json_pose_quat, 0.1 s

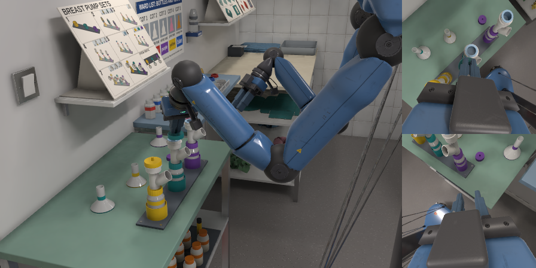R 490 -251 1004, 48 50 -72, 71 -70 -1, 28. L 593 120 1055, 35 -46 -82, -80 -60 -1, 6. Base. Camera 190 1126 1485, 28 -88 -39, -95 -30 -2
{"right": {"position": [0.490, -0.251, 1.004], "rotation": [0.147, -0.857, -0.355, -0.343], "gripper": 0.028}, "left": {"position": [0.593, 0.120, 1.055], "rotation": [0.132, 0.851, -0.428, 0.272], "gripper": 0.006}, "base": [0.000, 0.000, 0.000]}

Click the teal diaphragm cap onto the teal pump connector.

{"left": {"position": [0.610, 0.089, 1.047], "rotation": [0.144, 0.835, -0.466, 0.254], "gripper": 0.000}}
